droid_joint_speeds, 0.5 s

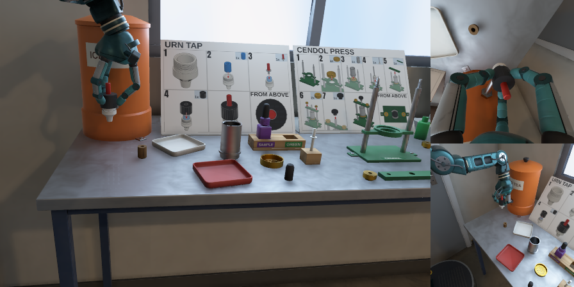R joints -4 38 51 -27 -87 -94, 584 18 141, -3 22 -98, -15 96 22, 33, tips 0 -25 151, 22 13 152, -21 12 151. Torso joints 832. Base. Camera -236 -262 334, 94 2 -34, 4 -100 5

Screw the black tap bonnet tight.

[0.04, 0.18, -0.35, 0.52, -0.65, 2.09, 0.88, 0.000, 0.010, -0.008, -0.013, -0.009, -0.015, 0.014, -0.007, -0.014, 0.000, 0.000, 0.000, 0.000]
